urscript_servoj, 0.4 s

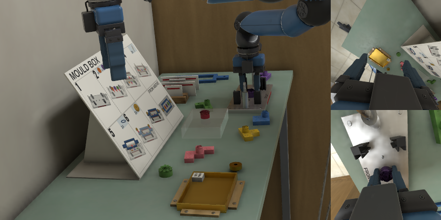R joints 77 -8 91 0 -82 -137, 147 -506 25, 0 -1 -100, 86 -50 0, 32. L joints -19 44 66 0 -110 19, 637 22 307, 0 0 -100, 0 -100 0, 94. Torso joints 845. Base. Camera 771 1067 565, -20 -93 -32, -96 24 -10
servoj([1.3439, -0.1385, 1.5827, -0.0012, -1.4377, -2.3858]) # right
rq_move(167) # right
servoj([-0.3348, 0.7719, 1.1533, 0.0002, -1.9254, 0.3354]) # left
rq_move(0) # left
set_torso([0.845])
set_base([0.000, 0.000, 0.0000])

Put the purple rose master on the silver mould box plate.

servoj([1.3441, -0.1386, 1.5822, -0.0007, -1.4368, -2.3861]) # right
rq_move(135) # right
